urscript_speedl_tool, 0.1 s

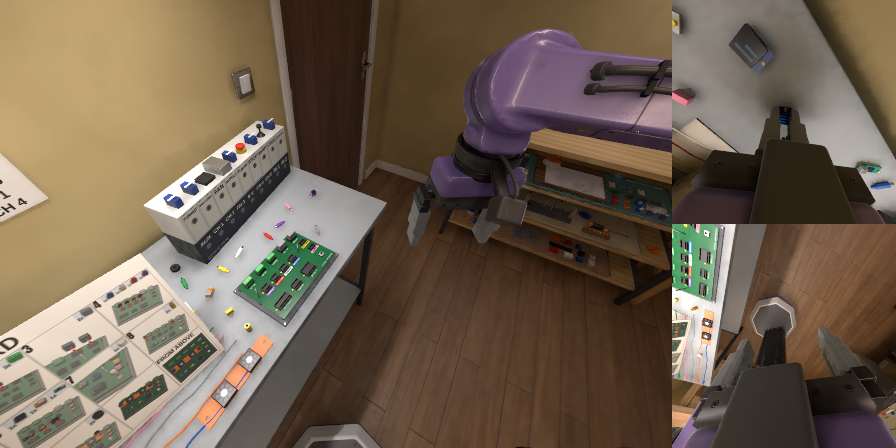R 171 304 260, 0 100 0, 100 0 5, 94. L -738 663 139, 0 100 0, -12 0 99, 15. Base. Camera 1544, 0 74 68, 100 0 0

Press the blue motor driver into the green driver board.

speedl(in_tool([0.000, 0.000, 0.000, 0.00, 0.00, 0.00]), a=5) # right
rq_move(0) # right
speedl(in_tool([-0.014, 0.007, -0.134, -0.04, 0.00, 0.30]), a=5) # left
rq_move(255) # left
set_base([0.000, 0.000, 0.00])
